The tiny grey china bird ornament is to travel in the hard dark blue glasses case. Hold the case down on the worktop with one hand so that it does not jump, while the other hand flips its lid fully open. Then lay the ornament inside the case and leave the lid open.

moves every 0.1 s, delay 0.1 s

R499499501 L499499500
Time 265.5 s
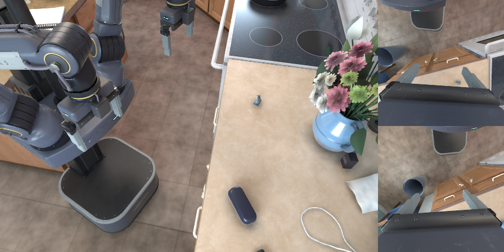C553 R452631344500600500554500584110e375582355 L496631428500600500554500584110e445582486

R501501502501502499500 L500501497500498500500
R505504506504505498493 L502503492499495501496
R511510511508510495500 L506507483497489503500
R518515518512515492488 L510511473496483504497
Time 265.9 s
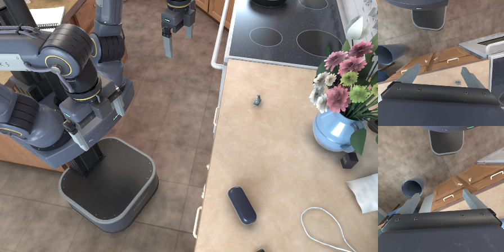C553 R453632345502600504558496581106e375582355 L497632426499600499550501586106e446582485

R524519523516520489500 L514515464495477506500
R527521526518523488494 L516517459495474506496
R529522526519524487500 L517518456494473507500
R530522527520525486494 L517518454493472507497
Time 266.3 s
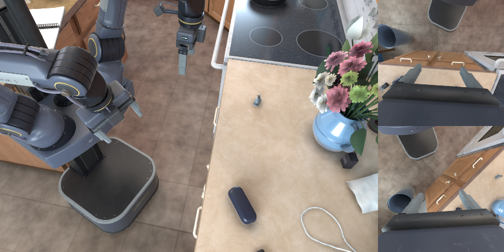C553 R464641355520595522576470558092e375582355 L503639410492599491519510598099e454583475

R530521526520525486500 L518518455493472507500
R530521526520525487494 L518518455494472506496
R531521526520524487500 L518518454494472506500
R530520525519524487495 L518517455493472506497
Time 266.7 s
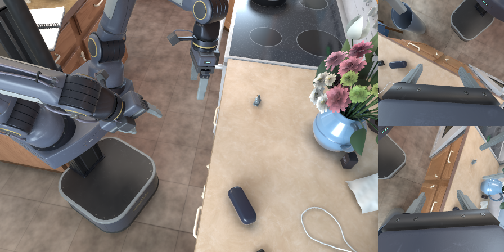C553 R477650365547581535582445517080e373582354 L511646392488597479479518596092e463586462

R530520525520524486500 L519518455493472507500
R530519524520524486497 L519518455493472507496
R524516517516520489500 L516514463495477505500
R515511510510514493500 L510508475496485503500
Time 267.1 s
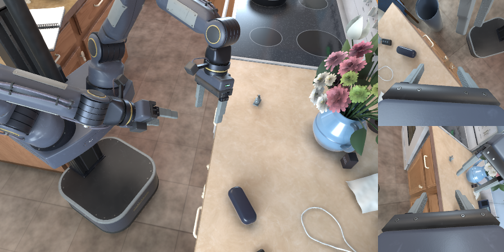C553 R489658375572560535569432474072e378584352 L519654373489593466441521578085e470592451

R508506507506509495500 L505504486497491501500
R507505508505507496500 L504503489497492501500
R507509508504506498500 L504504489498493502500
R507506506505506497500e513536451 L505504488498493502500
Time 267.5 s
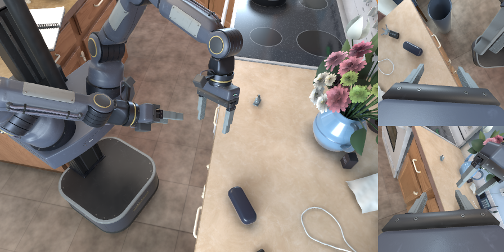C553 R494661377580552530560431459072e382589342 L522656366492592461430522568085e472595446

R506504505505506496500e513542450 L505504489499493502500
R507502505506508495500e517547454 L505505486498491502497
R513507510510512493500e533557459 L509509477497486503500
R520512514514518490500e550564469 L514513469495480504500
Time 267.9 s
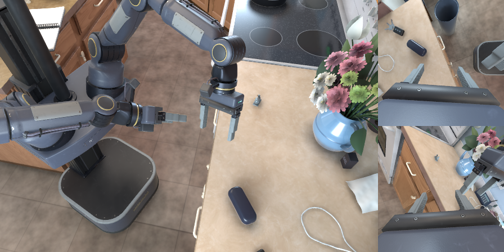C553 R497664379585546525552432448072e388604324 L524659361493591458422521559085e473597442

R525514516517521488500e562569483 L518516462495476506500
R525516519518523487500e569572499 L520516459494473506500
R525518519519525487500 L520517456494472507493
R525519518519525487500 L520517457493472506491
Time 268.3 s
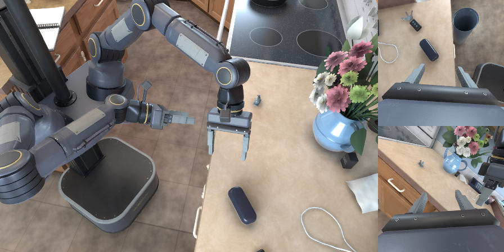C553 R507671386596527506521442421072e411631315 L532666344502587451405517527076e476605431

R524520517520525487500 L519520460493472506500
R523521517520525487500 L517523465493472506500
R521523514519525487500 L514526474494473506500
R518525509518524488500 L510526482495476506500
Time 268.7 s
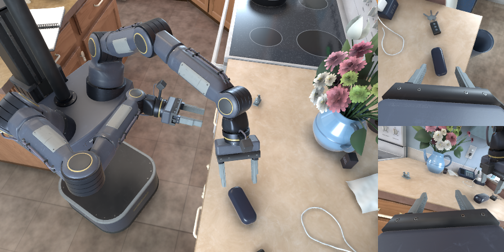C553 R517679392597512477482467407072e436657330 L539675328513584447401507487073e477618418

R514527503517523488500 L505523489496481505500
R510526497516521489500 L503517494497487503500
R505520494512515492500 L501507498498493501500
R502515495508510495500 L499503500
